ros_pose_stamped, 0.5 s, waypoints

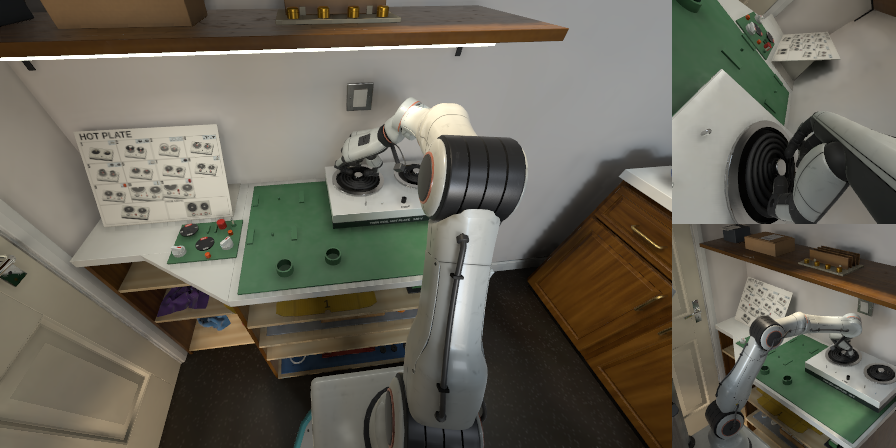R 769 -23 99, 39 -12 -91, 29 96 0, 21, tips 24 37 155, 24 96 157, 9 63 97, -14 59 85, -31 57 77. Base. Head -7 46. Camera 22 146 631, 69 -8 -72, -12 -99 0
pose: {position: {x: 0.7693, y: -0.0226, z: 0.0990}, orientation: {x: 0.141, y: 0.967, z: -0.031, w: 0.208}}
gripper: {position: 0.0211}
thumb: {thumb_x: 0.0237, thumb_y: 0.0371, thumb_z: 0.1545}
index: {index_x: 0.0239, index_y: 0.0961, index_z: 0.1565}
middle: {middle_x: 0.0092, middle_y: 0.0629, middle_z: 0.0968}
ring: {ring_x: -0.0140, ring_y: 0.0585, ring_z: 0.0853}
little: {little_x: -0.0311, little_y: 0.0569, little_z: 0.0773}
base: {forward: 0.0000, left: 0.0000, turn_left: 0.000}
head: {pan: -0.120, tilt: 0.800}

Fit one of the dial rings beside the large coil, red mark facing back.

pose: {position: {x: 0.7695, y: -0.0223, z: 0.1101}, orientation: {x: 0.141, y: 0.967, z: -0.031, w: 0.208}}
gripper: {position: 0.0196}
thumb: {thumb_x: 0.0237, thumb_y: 0.0372, thumb_z: 0.1543}
index: {index_x: 0.0239, index_y: 0.0951, index_z: 0.1565}
middle: {middle_x: 0.0093, middle_y: 0.0619, middle_z: 0.1050}
ring: {ring_x: -0.0140, ring_y: 0.0582, ring_z: 0.0931}
little: {little_x: -0.0301, little_y: 0.0565, little_z: 0.0833}
